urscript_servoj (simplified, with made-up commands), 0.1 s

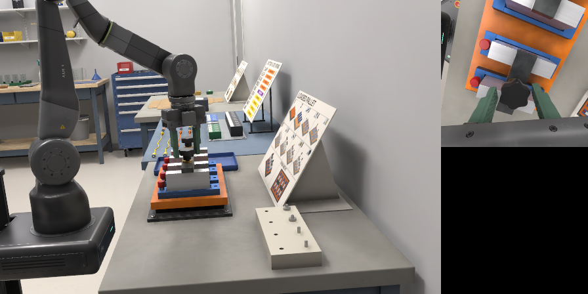R joints -22 13 107 0 59 -93, 396 66 154, 1 0 -100, 90 43 0, 51. Torso joints 455. Base. Camera 449 -1183 454, 3 97 -23, 100 -4 -6
servoj([-0.3857, 0.2329, 1.8754, -0.0021, 1.0279, -1.6276])
rq_move(137)
set_torso([0.455])
set_base([0.000, 0.000, 0.0000])

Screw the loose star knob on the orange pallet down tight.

servoj([-0.3875, 0.2359, 1.8729, -0.0028, 1.0314, -2.0965])
set_base([0.000, 0.000, 0.0003])
